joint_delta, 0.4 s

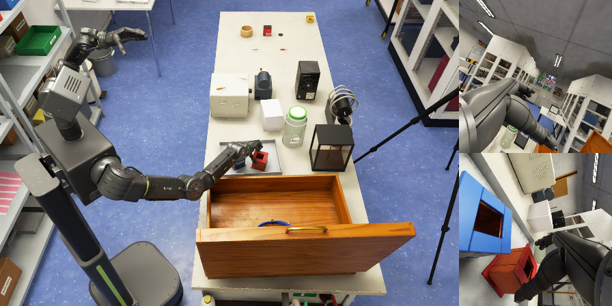R joints 45 13 -25 48 17 -33 -27, 741 -228 81, 41 -35 -84, 82 55 17, 81, tips 13 -10 103, 20 89 104, 5 90 105, -8 34 54, -18 33 48. L joints 80 62 -28 128 -94 45 -86, 402 111 675, 9 -98 -18, -93 -2 -37, 81, tips 13 10 103, 18 -89 104, 3 -89 105, -11 -90 102, -24 -88 86. Torso joints 892. Camera -119 -970 1368, 45 49 -75, 73 -68 -1

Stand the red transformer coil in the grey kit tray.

R411575530843480269568500t500500501i500499500m500500500r500500502l500500501 L500500500500499500500500
